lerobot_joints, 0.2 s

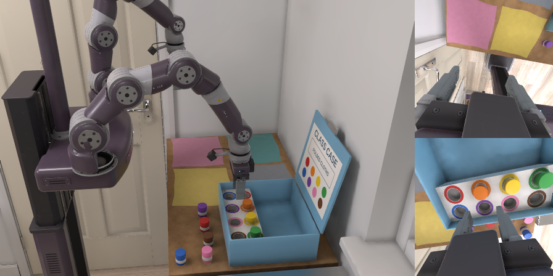R joints -9 44 21 84 -1 31 9, 496 -120 155, 1 0 -100, 1 -100 0, 49. L joints 25 2 3 127 0 48 -25, 313 307 376, 0 0 -100, 0 -100 0, 94. Torso joints 878. Base. Camera 301 -1269 1009, 7 87 -49, 100 -9 -1
{"right_j1.pos": -9.0, "right_j2.pos": 43.8, "right_j3.pos": 20.7, "right_j4.pos": 84.4, "right_j5.pos": -0.6, "right_j6.pos": 30.8, "right_j7.pos": 9.3, "right_grip.pos": 52, "left_j1.pos": 25.1, "left_j2.pos": 1.7, "left_j3.pos": 3.0, "left_j4.pos": 127.1, "left_j5.pos": 0.0, "left_j6.pos": 48.2, "left_j7.pos": -25.1, "left_grip.pos": 100, "t1.pos": 878.1, "forward.pos": 0.0, "left.pos": 0.0, "turn_left.pos": 0.0}

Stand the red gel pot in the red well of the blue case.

{"right_j1.pos": -9.9, "right_j2.pos": 35.8, "right_j3.pos": 25.6, "right_j4.pos": 94.9, "right_j5.pos": -0.7, "right_j6.pos": 23.6, "right_j7.pos": 10.2, "right_grip.pos": 53, "left_j1.pos": 25.0, "left_j2.pos": 1.7, "left_j3.pos": 3.0, "left_j4.pos": 127.1, "left_j5.pos": 0.0, "left_j6.pos": 48.2, "left_j7.pos": -25.1, "left_grip.pos": 100, "t1.pos": 878.0, "forward.pos": 0.0, "left.pos": 0.1, "turn_left.pos": 0.0}
